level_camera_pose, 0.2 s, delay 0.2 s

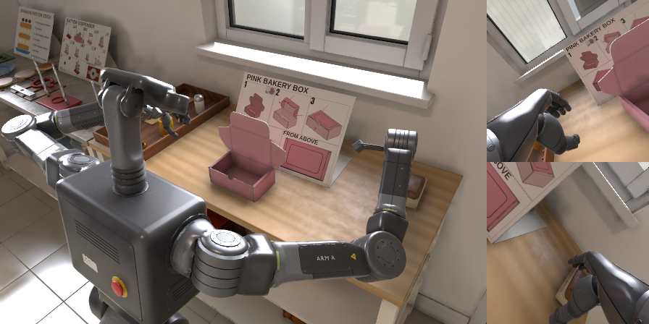R 391 739 872, 10 100 -3, 32 -1 95, 96, tips 15 -11 123, 21 106 124, 4 106 125, -13 107 121, -27 102 104. L -259 674 1122, 30 94 16, -55 31 -78, 48, tips 14 -15 124, 21 -78 125, 4 -78 125, -12 -78 122, -27 -81 109. Base. Camera 826, -4 60 80, 100 6 0
R598685468510600497532499595096t500500500i500500500m500500500r500500500l500500500 L435668530530594516445531422048t500500500i500500500m500500500r500500500l500500500 B500500500

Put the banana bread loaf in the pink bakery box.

R601684469507600502559494580089t500509502i500493502m500497500r500493500l500498502 L435668531530594516445531422048
